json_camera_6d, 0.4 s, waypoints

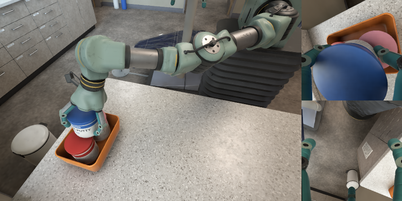R 182 -474 737, 1 67 74, -29 72 -64, 142, tips 0 -82 147, 71 41 147, -71 41 147. L -206 70 492, -35 74 57, 6 -59 81, 84, tips 0 54 146, 45 -21 147, -42 -22 146. Camera 550, -1 -67 -74
{"right": {"position": [0.182, -0.474, 0.737], "rotation": [0.958, 0.204, -0.200, -0.286, 0.716, -0.637], "gripper": 0.142, "thumb": [0.000, -0.082, 0.147], "index": [0.071, 0.041, 0.147], "middle": [-0.071, 0.041, 0.147]}, "left": {"position": [-0.206, 0.070, 0.492], "rotation": [-0.935, -0.316, -0.162, 0.060, -0.589, 0.806], "gripper": 0.084, "thumb": [0.000, 0.054, 0.146], "index": [0.045, -0.021, 0.147], "middle": [-0.042, -0.022, 0.146]}}

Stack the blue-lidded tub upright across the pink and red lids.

{"right": {"position": [0.182, -0.474, 0.737], "rotation": [0.958, 0.204, -0.200, -0.286, 0.716, -0.637], "gripper": 0.142, "thumb": [0.000, -0.082, 0.147], "index": [0.071, 0.041, 0.147], "middle": [-0.071, 0.041, 0.147]}, "left": {"position": [-0.207, 0.075, 0.496], "rotation": [-0.935, -0.316, -0.162, 0.059, -0.589, 0.806], "gripper": 0.075, "thumb": [-0.001, 0.048, 0.147], "index": [0.050, -0.025, 0.147], "middle": [-0.039, -0.018, 0.146]}}
